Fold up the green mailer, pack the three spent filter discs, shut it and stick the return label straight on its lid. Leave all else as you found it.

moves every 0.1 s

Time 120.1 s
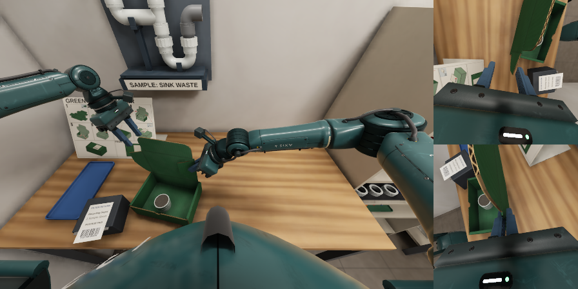C545 R475607327432573512517500599005e584546308 L424587347525597495481500402046e378531280 E500545

L496500519501500509500
L498501508501500503500
Le500495499
hold
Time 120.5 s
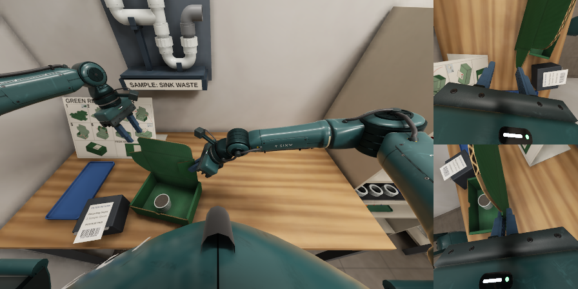C545 R475607327432572512517500599005e584546308 L423587350520598496481500402046e381529284 E500545

hold
L501516500500501501500
R501509501 L501531500500501502500
L501538499500500502500
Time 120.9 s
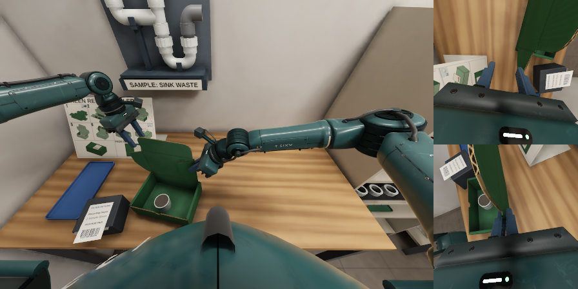C545 R475607327432573512517500599005e584546308 L424595350518598496480500402046e382531284 E500545

L500534498
L499522488499500497500
L498510479499500493500
L502504475498500488500
